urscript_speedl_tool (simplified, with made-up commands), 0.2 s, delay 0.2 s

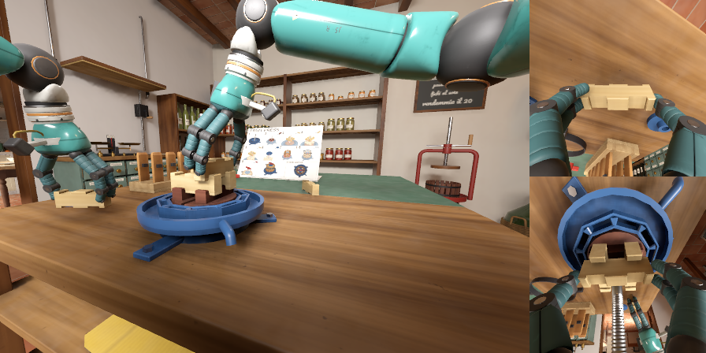R -90 23 361, -35 93 12, -36 -1 -93, 98, tips 0 -60 145, 12 55 147, -12 55 146. L -392 94 406, 0 97 23, -100 0 -1, 87, tips 0 55 146, 12 -47 147, -12 -52 147. Base. Head -14 8. Camera 149, 0 14 99, 100 0 0

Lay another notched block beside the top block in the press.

right: speedl(in_tool([0.029, 0.010, -0.108, -0.13, 0.01, -0.33]), a=5)
right: rq_move(13)
right: set_thumb([0.000, 0.000, 0.000])
right: set_index([0.000, 0.000, 0.000])
right: set_middle([0.000, 0.000, 0.000])
left: speedl(in_tool([-0.091, -0.233, -0.100, 0.49, -0.01, 1.91]), a=5)
left: rq_move(110)
left: set_thumb([0.000, 0.000, 0.000])
left: set_index([0.000, 0.000, 0.000])
left: set_middle([0.000, 0.000, 0.000])
set_base([0.000, 0.000, 0.00])
set_head([0.00, 0.00])
